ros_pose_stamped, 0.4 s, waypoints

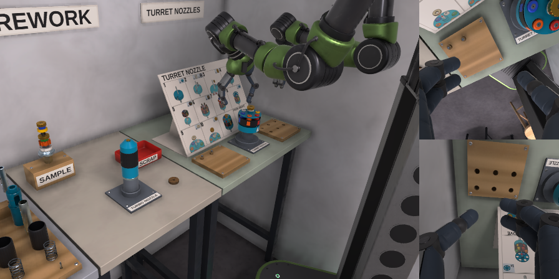R 280 -425 203, 0 0 -100, 27 96 0, 26, tips 0 -22 146, 12 21 147, -12 21 146. L 400 -121 218, 0 -1 -100, -86 -52 0, 69, tips 0 44 146, 12 -42 147, -12 -42 147. Base. Camera 220 910 602, 22 -86 -46, -96 -28 6
right_pose: {position: {x: 0.2796, y: -0.4246, z: 0.2032}, orientation: {x: -0.137, y: -0.991, z: -0.002, w: 0.001}}
right_gripper: {position: 0.0260}
right_thumb: {thumb_x: 0.0000, thumb_y: -0.0221, thumb_z: 0.1456}
right_index: {index_x: 0.0115, index_y: 0.0211, index_z: 0.1465}
right_middle: {middle_x: -0.0115, middle_y: 0.0211, middle_z: 0.1462}
left_pose: {position: {x: 0.3999, y: -0.1213, z: 0.2181}, orientation: {x: 0.871, y: -0.492, z: 0.003, w: 0.002}}
left_gripper: {position: 0.0690}
left_thumb: {thumb_x: 0.0000, thumb_y: 0.0437, thumb_z: 0.1458}
left_index: {index_x: 0.0115, index_y: -0.0424, index_z: 0.1467}
left_middle: {middle_x: -0.0115, middle_y: -0.0425, middle_z: 0.1466}
base: {forward: 0.0000, left: 0.0000, turn_left: 0.000}

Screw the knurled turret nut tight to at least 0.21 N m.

right_pose: {position: {x: 0.2795, y: -0.4246, z: 0.2033}, orientation: {x: -0.137, y: -0.991, z: -0.001, w: 0.001}}
right_thumb: {thumb_x: 0.0000, thumb_y: -0.0226, thumb_z: 0.1454}
right_index: {index_x: 0.0115, index_y: 0.0213, index_z: 0.1471}
right_middle: {middle_x: -0.0115, middle_y: 0.0203, middle_z: 0.1461}
left_pose: {position: {x: 0.4001, y: -0.1045, z: 0.2225}, orientation: {x: 0.884, y: -0.468, z: 0.002, w: 0.001}}
left_gripper: {position: 0.0693}
left_thumb: {thumb_x: 0.0000, thumb_y: 0.0436, thumb_z: 0.1457}
left_index: {index_x: 0.0115, index_y: -0.0428, index_z: 0.1467}
left_middle: {middle_x: -0.0115, middle_y: -0.0428, middle_z: 0.1466}
base: {forward: -0.0001, left: 0.0001, turn_left: 0.000}
